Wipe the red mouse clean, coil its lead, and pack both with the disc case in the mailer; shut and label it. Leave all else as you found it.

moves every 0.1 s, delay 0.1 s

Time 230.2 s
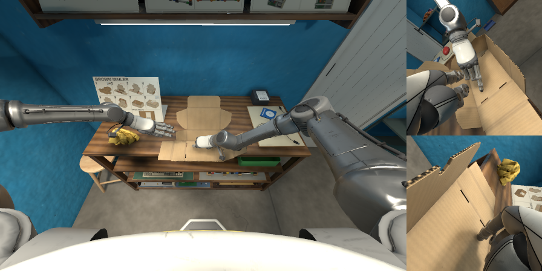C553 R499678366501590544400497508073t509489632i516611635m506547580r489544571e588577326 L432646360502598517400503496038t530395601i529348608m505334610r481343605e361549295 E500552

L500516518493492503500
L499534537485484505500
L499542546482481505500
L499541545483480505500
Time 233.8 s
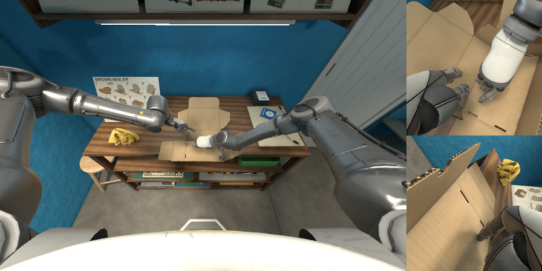C553 R498678365501590544400497508071t509490632i516610635m506547580r489544571e587577326 L468646353490593464442465427040t530395601i529345604m504334610r481343605e385550320 E500552

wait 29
Lt499502502i499502502m500501501
Lt495519518i495510511m500519516r500507507
Lt488555534i491524521m499570525r502542524
Lt482590532i489534524m501608494r506593511
Lt484591516i492533519m502594455r508602465
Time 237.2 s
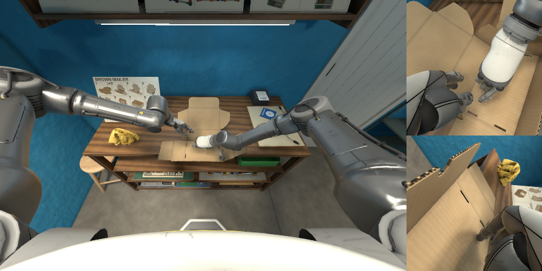C553 R498678365501590544400497508071t509490632i516610635m506547580r489544571e587577326 L468646353490593464442465427041t526415618i524355615m504360629r481356616e385550320 E500552

Lr506567444
Lt495533495m501510471
Lm501501491
Lm501500496r500500495
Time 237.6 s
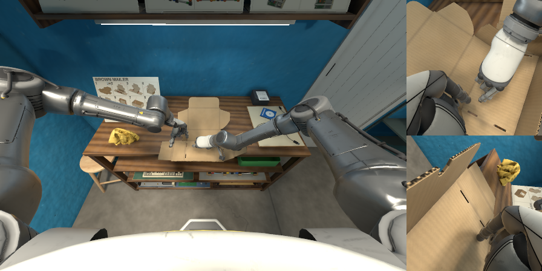C553 R498678365501590544400497508071t509490632i516609635m506547580r489544571e587577326 L468646353490593464442465427068t510504635i516387634m506453585r489457576e385550320 E500552

Lm500500498
hold
L499503494503498500500t501496501i500503501
L495509484510495498500t501493500i500506501
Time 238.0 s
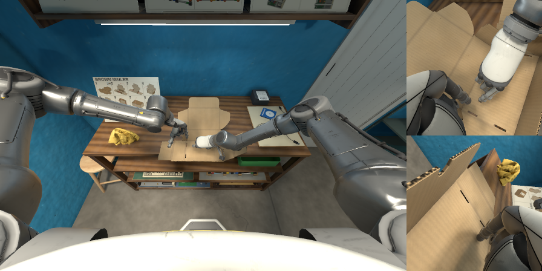C553 R498678365500590544400497508071t509490632i516609635m506547580r489544571e587577326 L468646353490593464442465427074t509510633i516388634m507453581r489457571e385550320 E500552

L492514475516493495500t502490500i500509501
L491515470518492494500t502490500i500510500
L491516470518491494500t502490500i500510500
L492517471518491494500t501494500i500510500
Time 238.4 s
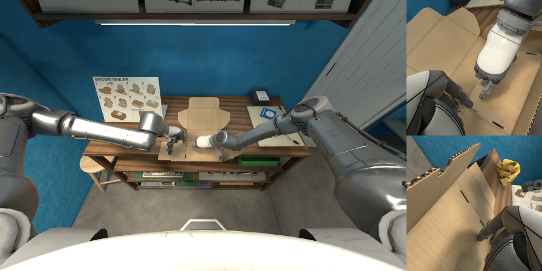C553 R498678365501590544400497508071t509490632i516609635m506547580r489544571e587577326 L465651345497598482448483417058t510499634i516398635m506453580r489457571e374564309 E500552

L492517471518491494500t501495500i500505500e481548456
L492517471518491495500t500499500i499500500
L493517471518491495500t500494500i500504500m500500499
L493517472519491495500t500499500i500501500m501500500
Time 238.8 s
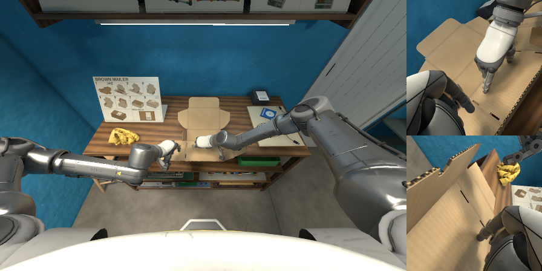C553 R498678366500590544400497508071t509490632i516609635m506547580r489544571e587577327 L462657334506599508459510409047t512492634i516406635m506453580r489457571e365584291 E500552

L493519472519492495500t500498500i500502500m500501500
L493520473519492495500m500500501e501535454
L496525479515493495500i500501500e506530465
L500533491508496497500e510524482
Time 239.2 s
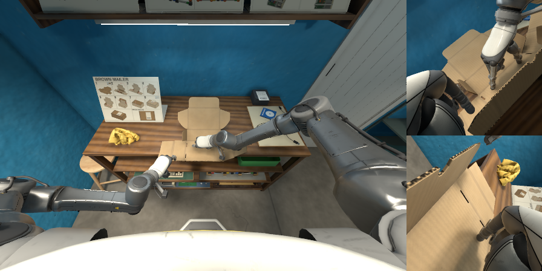C553 R499678366500590544400497508071t509490632i516609635m506547580r489544571e587578327 L458665324511593535472537411044t512490634i516408635m507453580r489457571e363601271 E500552

L502532506m500500499
L502518520
L503506528
L505501530e507499520
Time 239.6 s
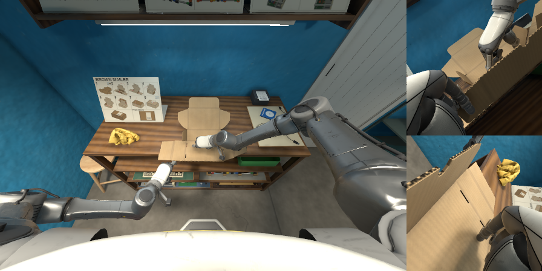C553 R498678366500590544400497508071t509490632i516609635m506547580r489544571e587578327 L458676326512590542476544413043t512490634i516409636m507453580r489457571e367608267 E500552

L509498530498500501500i500499500e510498525
L517494527492500503500
L524490522486500504500i500497500
L529487514481500505500
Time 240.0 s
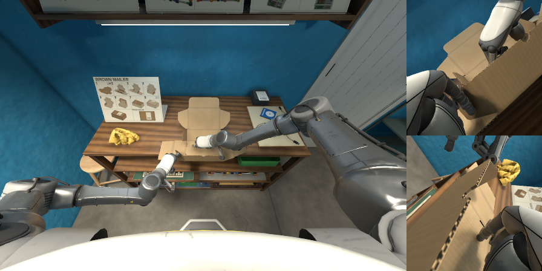C553 R499678366500590544400497508071t509490632i516609635m506547580r489544571e588578327 L462676338511592538476539411042t512490634i516411636m507453580r489457571e372608277 E500552

L532487506479500506500t500498500i500503500e524487548
L533488499477500507500t501495500i501508500e529485550
L527490496481501506500t501492500i500511500e526487540
L516494497489501504500t501490500i500511500
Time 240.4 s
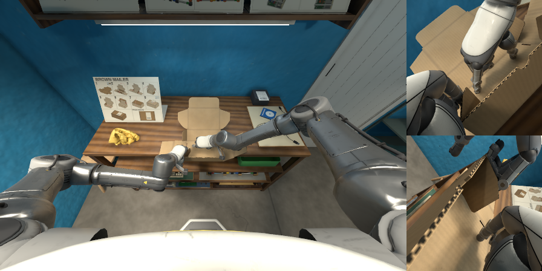C553 R498678366500590544400497508071t509490632i516609635m506547580r489544571e587578326 L474672341503599509474510404039t512488634i516413636m507453580r489457571e381603295 E500552

L507497499t501492500i500504500
L503499499t501493500i500498500
L502500500t501493501
L501500500t501492501
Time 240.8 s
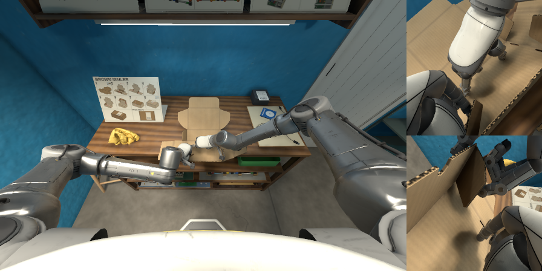C553 R498678366500590544400497508071t509490632i516609635m506547580r489544571e587577326 L478670340500600500473500404026t514478634i516420636m507453580r489457571e386602301 E500552

Lt501490500
Lt500498499i501508499
Lt500496498i502515498m500500497r500500497
Lt499500499i502511499
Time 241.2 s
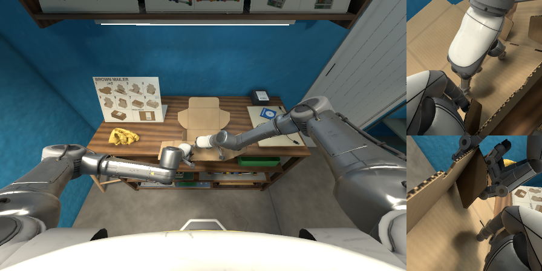C553 R498678366500590544400497508071t509490632i516609635m506547580r489544571e587577327 L478670340500600500473500404018t515470634i516417636m507453580r489457571e386602301 E500552

L502500500t500495499i501507499m500500496r500500497
Lt500494499m500500497r500500497
L503499500t500494499m500500497r500500497
L503499501t500496499i500504500m500500497r500500497
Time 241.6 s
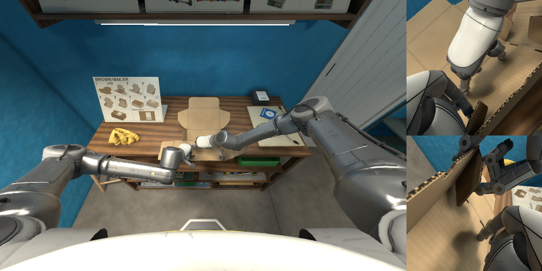C553 R498678366500590544400497508071t509490632i516609635m506547580r489544571e587577326 L479670340500600500473500404011t516468633i517427634m507453575r489457568e386602301 E500552

L503499501t500497499m500500497r500499497
L504500500t500496499i500504499m500500497r500499497
L504500500t500495499i500504499m500500497
Lt500495499m500499497r500499498
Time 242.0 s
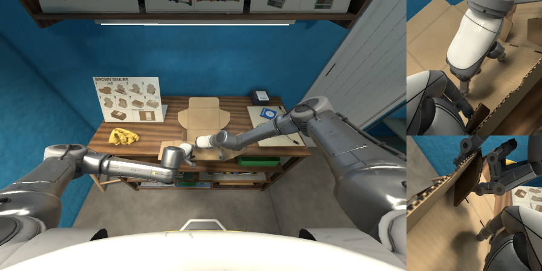C553 R498678366500590544400497508071t509490632i516609635m506547580r489544571e587577326 L480670340500600500473500404008t516466633i517430635m507453572r489456564e387602302 E500552

L503499501t500495499
L503499501t499496499m500499499r500499499
L503499501t499496499r500498499
L503500500t499496499i500502500
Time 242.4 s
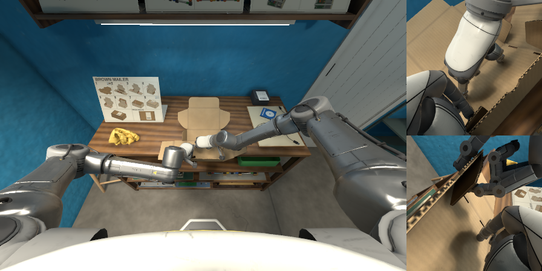C553 R498678366500590544400497508071t509490632i516609635m506547580r489544571e587578326 L481670340500600500473500404006t516464633i517432634m507452569r489455562e388602302 E500552

L504500500t499496499
Lt499496499
Lt499496500
Lt499497500m500500501r500501501
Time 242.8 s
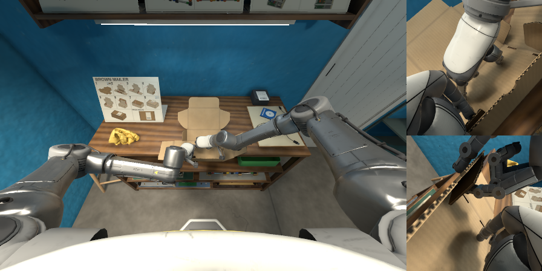C553 R498678366500590544400497508071t509490632i516609635m506547580r489544571e587577327 L482670340500600500473500404005t516463633i517432634m507452568r489453561e389603302 E500552

Lt499498500i500501500
L500500499t499499500m500500503r500501502
Lt499499500r500501503
L500499498t499499500i500501500m500500502r500501502
L497484498m500500499r500500499
L492466499t500500499i500500499m500500498e488480506
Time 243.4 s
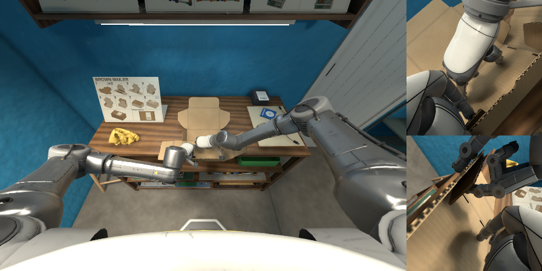C553 R498678366500590544400497508071t509490632i516609635m506547580r489544571e587577327 L481670340500600500473500404005t516463634i517432635m507452571r489455564e388603302 E500552

L486459501i500499500r500499498e483472507
L481461503500500500500t500500499e480470504
L470471508t499504500i500497500m500500502r500500501e472469495
L458482513t499507501i500496500r500502505e465467485
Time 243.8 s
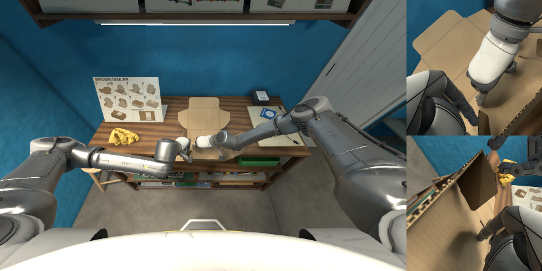C553 R498678366500590544400497508071t509490632i516609635m506547580r489544571e587577327 L476655340500600500473500404006t516464633i517431635m507452569r489454562e381593304 E500552

L451488516t499507501m500501508r500501506e463466479
L450490515i499498501m500501506r500501506e466465478
L466493510m500499504r500501505e478477484
L487496504t500501500m500500502
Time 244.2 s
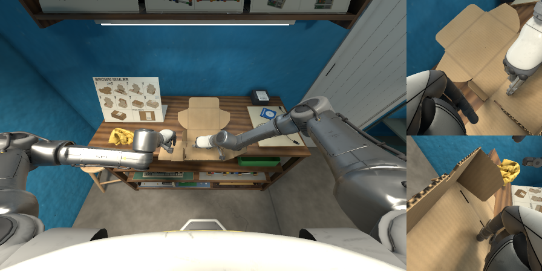C553 R498678366500590544400497508071t509490632i516609635m506547580r489544571e588578326 L457649347500600500473500404015t515471634i517427635m507453576r489456568e367579296 E500552

L500499501t500501500m500500502
Lm499500502
Lm499500502
Lm500500502
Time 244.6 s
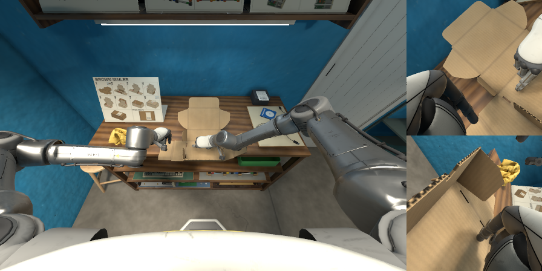C553 R498678366500590544400497508071t509490632i516609635m506547580r489544571e587578326 L453648348500600500473500404016t515472634i516426635m507453578r489457571e364577294 E500552

Lm500500502
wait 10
Ri505489503
hold
hold
hold
hold
hold
Ri504489503
hold
hold
hold
hold
hold
hold
Ri504490502
hold
